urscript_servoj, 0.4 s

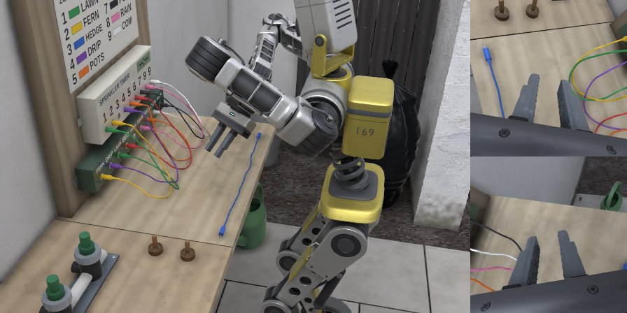R joints 99 43 -105 140 -124 115 -24, 377 -233 137, 53 -50 -69, -82 -52 -26, 24. L joints 128 12 -115 135 -83 99 -3, 319 154 171, 41 58 -70, 88 -45 14, 24. Torso joints 409. Base. Camera -68 1314 909, 23 -82 -53, -96 -27 0
servoj([1.7296, 0.7588, -1.8279, 2.4499, -2.1583, 2.0022, -0.4224]) # right
rq_move(199) # right
servoj([2.2289, 0.2161, -2.0016, 2.3480, -1.4490, 1.7275, -0.0546]) # left
rq_move(199) # left
set_torso([0.409])
set_base([0.000, 0.000, 0.0000])

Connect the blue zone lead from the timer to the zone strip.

servoj([1.8070, 0.5527, -1.9869, 2.3645, -1.8023, 1.9947, -0.0484]) # right
servoj([2.1503, 0.3790, -2.2348, 2.4604, -1.4965, 1.6876, 0.1196]) # left
set_torso([0.412])
set_base([0.000, 0.000, 0.0002])
